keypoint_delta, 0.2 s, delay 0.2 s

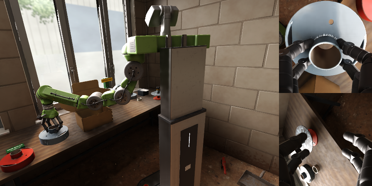R 300 440 1529, 15 77 62, 0 63 -78, 67, tips 18 -42 147, 18 41 146, -18 41 146, -18 -42 146. L -591 479 848, -3 100 1, -98 -3 20, 39, tips 20 27 146, 18 -28 146, -18 -26 146, -18 26 146. Base. Camera 654, -2 29 96, 100 5 0

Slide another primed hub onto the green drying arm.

R502501501501503497500497504t500500500i500500500m500500500r500500500 L561453575492494500463501509t498469486i501545476m501543477r501457477 B500500500
